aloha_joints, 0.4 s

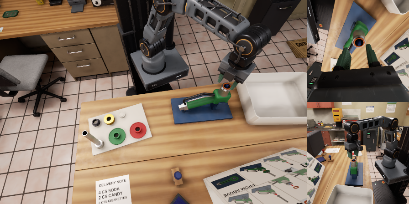R joints -17 15 79 1 86 82, 494 137 230, 0 1 -100, 91 42 0, 42. Torso joints 428. Base. Camera 730 -246 741, -46 15 -87, 39 92 -5
[-0.301, 0.264, 1.377, 0.010, 1.499, 1.436, 0.45, 0.428, 0.000, 0.000, 0.000]

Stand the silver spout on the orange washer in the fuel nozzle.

[-0.091, 0.176, 1.464, 0.084, 1.495, 1.423, 0.40, 0.428, 0.000, 0.000, 0.000]
